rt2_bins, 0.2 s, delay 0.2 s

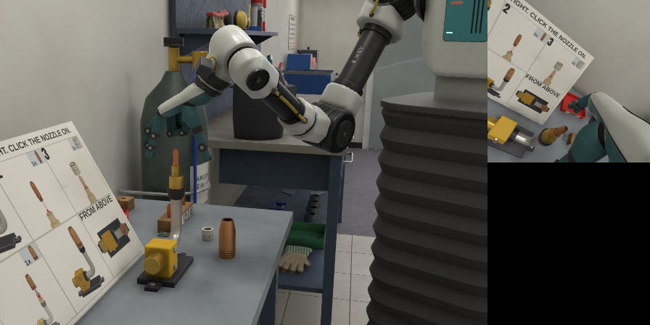R 480 -382 1036, 0 0 -100, 39 -92 0, 96, tips 15 -12 123, 23 104 125, 6 104 126, -10 41 66, -21 39 60. Base. Camera 1182 364 1256, -75 -62 -23, -64 77 2

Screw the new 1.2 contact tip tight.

0 129 127 127 141 100 149 59 128 135 128 128 125 128 128 122 128 128 128 128 128 128 128 128 128 128
